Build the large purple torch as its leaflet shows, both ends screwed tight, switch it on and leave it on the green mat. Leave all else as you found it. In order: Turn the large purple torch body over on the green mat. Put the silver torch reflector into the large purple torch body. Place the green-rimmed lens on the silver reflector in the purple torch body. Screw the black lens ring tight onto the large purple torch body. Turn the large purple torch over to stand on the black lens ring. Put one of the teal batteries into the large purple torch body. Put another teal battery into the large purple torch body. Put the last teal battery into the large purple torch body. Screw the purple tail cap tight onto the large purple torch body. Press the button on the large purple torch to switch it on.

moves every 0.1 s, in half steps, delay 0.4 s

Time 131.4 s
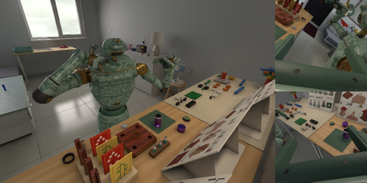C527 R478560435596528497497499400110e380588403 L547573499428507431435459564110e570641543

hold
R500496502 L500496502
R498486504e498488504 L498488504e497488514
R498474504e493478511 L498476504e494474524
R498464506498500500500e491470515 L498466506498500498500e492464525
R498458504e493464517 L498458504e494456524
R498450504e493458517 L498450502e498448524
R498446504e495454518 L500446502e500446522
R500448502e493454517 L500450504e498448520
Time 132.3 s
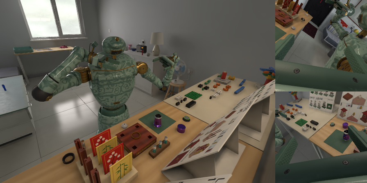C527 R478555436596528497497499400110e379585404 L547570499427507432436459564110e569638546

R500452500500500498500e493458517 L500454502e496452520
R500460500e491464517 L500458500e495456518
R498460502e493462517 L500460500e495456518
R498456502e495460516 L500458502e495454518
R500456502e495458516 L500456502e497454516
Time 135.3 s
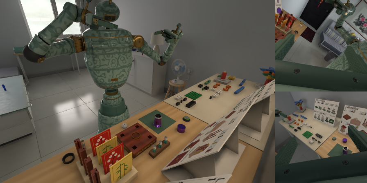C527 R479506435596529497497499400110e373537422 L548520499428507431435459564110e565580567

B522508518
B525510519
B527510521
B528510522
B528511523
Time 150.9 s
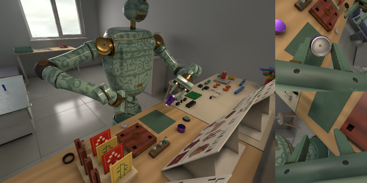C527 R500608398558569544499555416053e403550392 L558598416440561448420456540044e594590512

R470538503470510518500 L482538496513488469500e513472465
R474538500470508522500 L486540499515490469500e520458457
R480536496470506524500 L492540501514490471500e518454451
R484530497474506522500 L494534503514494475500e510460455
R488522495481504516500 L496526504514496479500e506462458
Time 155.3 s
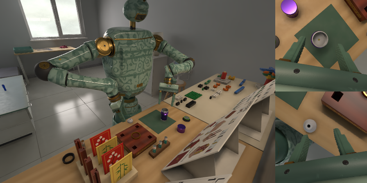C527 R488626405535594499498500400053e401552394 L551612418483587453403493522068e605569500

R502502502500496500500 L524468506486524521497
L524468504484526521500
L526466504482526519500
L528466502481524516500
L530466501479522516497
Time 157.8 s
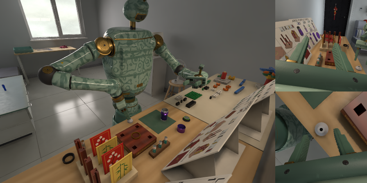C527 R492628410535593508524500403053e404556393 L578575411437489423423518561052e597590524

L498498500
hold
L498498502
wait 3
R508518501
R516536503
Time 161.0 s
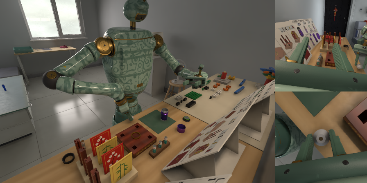C527 R497630411538591514519507402033e407562393 L578575411437489423422518561052e597590524

R544450502535508495500
R550452500535506495500
R554454501535506495500
R558456501535506495500
R564456499535506495500
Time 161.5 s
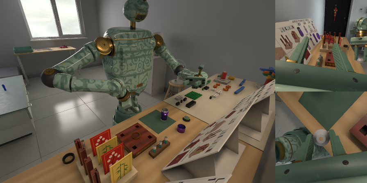C527 R506616412547580536512535407033e408559391 L578575411437489423422518561052e597590524

R573456496533506495500
R577456494533508495500
R581458495533510493500
R581460493531514491500
R581460493529516490500
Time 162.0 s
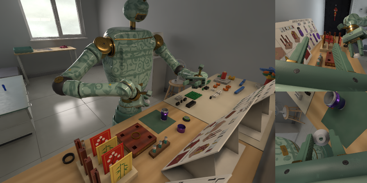C527 R523603412553563557508563423033e420567388 L578575411437489423422518561052e597590524

R581460491529518488500
R577462490527520488500
R573464490527522490500
R569464490527522490500
R565466489525524490500
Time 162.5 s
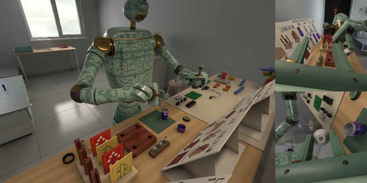C527 R545592410563539567506583445033e438576387 L578575411437489423422518561052e597590524

R561464489525524490500
R555466491525522492500
R543472492521518494500
R531478495516516495500
R516488497508510497500
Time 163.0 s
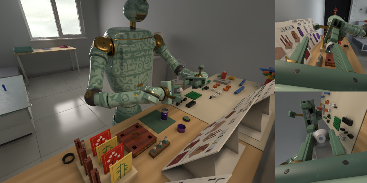C527 R565582407579516560505594467033e452584392 L578575411437489423422518561052e597590524

hold
hold
R500498500500500500500
L498498498
L491500485502498498500
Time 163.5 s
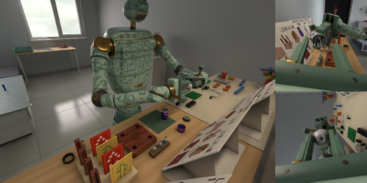C527 R574576406586504550506598481033e459588396 L578575411437489423422518561052e597590524

R498500502 L484500473504496496500
L484498475504496498500
L489498487
L494498496
hold
hold
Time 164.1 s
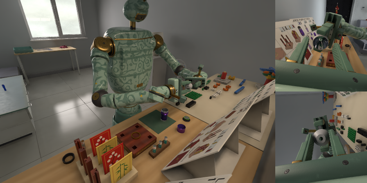C527 R574576406586504550506598481033e459588396 L576575407438491422422517560052e597589522

L500498502500500500460
L500498502500500500460
L500500500500500500460
hold
hold
hold
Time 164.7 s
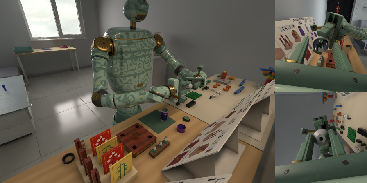C527 R574576406586504550506598481033e459588396 L575575406439491421421517559040e597589520

R500498502500500500518
hold
hold
hold
hold
hold
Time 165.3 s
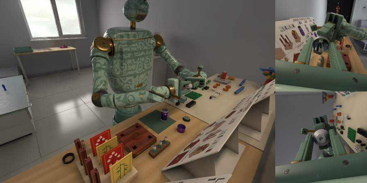C527 R574576406586504550506598481050e459588396 L575575406439491421421517559034e597589520

R476490476500496502500 L514502521504504498500
R452480452497494508500 L525506540510506497500
R434470448493488517500 L517510536519510494500
R422462451490480525505 L502512522527516492500
R414462451490480527500 L495514516533518493500
R408468454492482529500 L493516515535516491500
R399476457491486531500 L489516515535512491500
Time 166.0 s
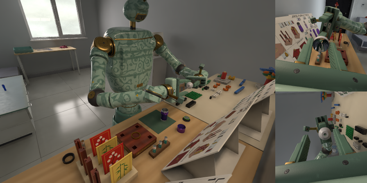C527 R568574399584509553502598480051e455585393 L579576411437497423423515562034e599587524

R395484459491490531500 L485514513535510491500
R395490461492492529500 L481514510535508491500
R395496463492496527505 L479516510537506489500
R394504467490502527500 L477518510537502489500
R392510469490504525500 L475518508535500489500
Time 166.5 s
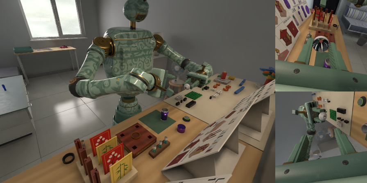C527 R543566385569535563480593470056e442565381 L577580416428524435433498574034e608576523

R392514469490506523500 L473516506533496487500
R394520469488510523500 L473518506533494485500
R396524469486514521500 L474520504533490485500
R394528471484516519504 L472520504531488485500
R396534471483516517500 L470520503530486482500
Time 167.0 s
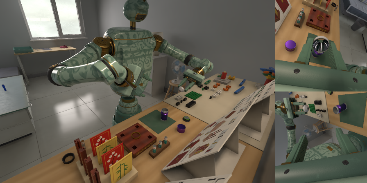C527 R513566375559556558458583463061e424551381 L571585418430550450433478571034e613566518

R400538472481518514500 L472520502528484480500
R402542474481518512500 L472522500526484480500
R404546474479520512500 L474524500526484480500
R406552472475522512500 L474524500524482478500
R410558472475520514504 L474524502522482478500
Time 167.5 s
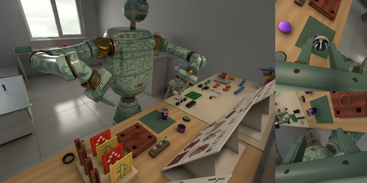C527 R485574366555573540439568459065e402539391 L563591418444573461422469555034e614558509

R412564473473520514500 L476526502522482476500
R416568473471522514500e481472539 L478526500522482476500
R422570473471520516500e486484529 L480526500522482476500
R430574474472518520504 L482528502522482476500
R438580477472518522500 L486530503522484476500
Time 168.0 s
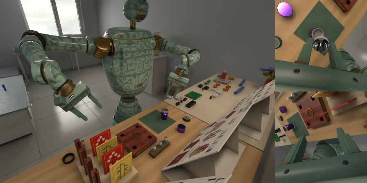C527 R458589358550586512424550459065e389521406 L556598418466590473409475534034e611552497

R446580477474518524500 L492530505522486476500
R456578478478516524500 L496524506520488482500
R465576481480514524500 L498518504515490485500
R475568486482514523503 L498514504509494491500
R481560488484512519500 L498510502
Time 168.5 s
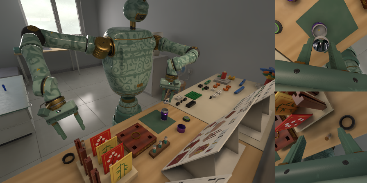C527 R438610351534592480411525463069e386516412 L551606418491599491401492514034e602546481

R489540491491508513494 L498506502
hold
R502502498498502502500 L500502502
hold
hold
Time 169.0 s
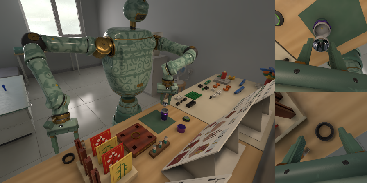C527 R430628348514592463404502471072e390522404 L551611419500600500400500507034e595545474

L500498500
R500498500
hold
L502498500
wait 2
L501504492
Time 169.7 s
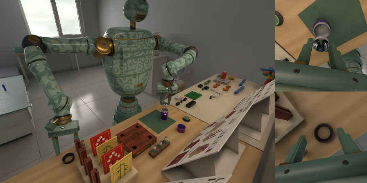C527 R430629347512592462404501472066e390524403 L551611419500600500400500507034e595545474

L500510482
L498510480
L500510482500500500500
L499514490
L500516498
